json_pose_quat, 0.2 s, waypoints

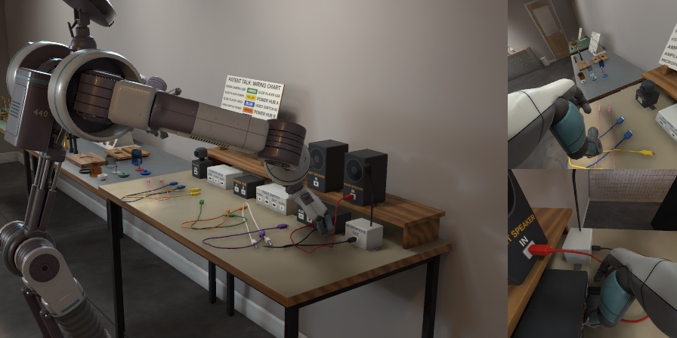R 793 -240 820, 49 9 -87, -21 -95 -22, 22, tips 24 29 134, 25 89 135, 8 54 92. L 572 511 1036, 25 0 -97, 0 -100 0, 20, tips 24 -30 134, 25 -87 135, 8 -54 93. Base. Camera -589 -1732 1571, 57 78 -26, 81 -59 0
{"right": {"position": [0.793, -0.240, 0.820], "rotation": [0.080, -0.958, 0.128, -0.244], "gripper": 0.022, "thumb": [0.024, 0.029, 0.134], "index": [0.025, 0.089, 0.135], "middle": [0.008, 0.054, 0.092]}, "left": {"position": [0.572, 0.511, 1.036], "rotation": [0.001, 0.992, -0.001, 0.125], "gripper": 0.020, "thumb": [0.024, -0.030, 0.134], "index": [0.025, -0.087, 0.135], "middle": [0.008, -0.054, 0.093]}, "base": [0.000, 0.000, 0.000]}

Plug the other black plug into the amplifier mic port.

{"right": {"position": [0.793, -0.240, 0.822], "rotation": [0.080, -0.959, 0.126, -0.241], "thumb": [0.024, 0.029, 0.133], "index": [0.025, 0.087, 0.135]}, "left": {"position": [0.573, 0.511, 1.035], "gripper": 0.021, "middle": [0.008, -0.055, 0.093]}}
